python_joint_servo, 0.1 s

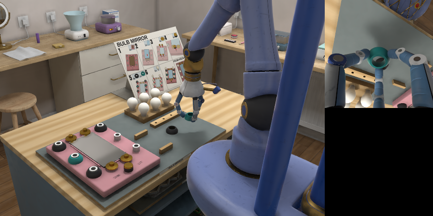R joints 39 23 22 126 -16 35 -94, 375 -125 91, 0 0 -100, 4 100 0, 40, tips 0 -28 146, 23 14 146, -24 14 145. Torso joints 572. Base. Camera -315 753 696, 61 -64 -46, -72 -69 1
arm.servo_j([0.682, 0.401, 0.380, 2.191, -0.275, 0.618, -1.633])
arm.gripper.move(0.040)
arm.move_thumb(0.000, -0.028, 0.146)
arm.move_index(0.023, 0.014, 0.146)
arm.move_middle(-0.024, 0.014, 0.145)
torso.move(0.572)
base.move(0.000, 0.000, 0.000)

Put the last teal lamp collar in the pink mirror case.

arm.servo_j([0.572, 0.409, 0.408, 2.149, -0.267, 0.660, -1.509])
arm.gripper.move(0.025)
arm.move_thumb(0.000, -0.012, 0.139)
arm.move_index(0.003, 0.001, 0.136)
arm.move_middle(-0.005, 0.003, 0.136)
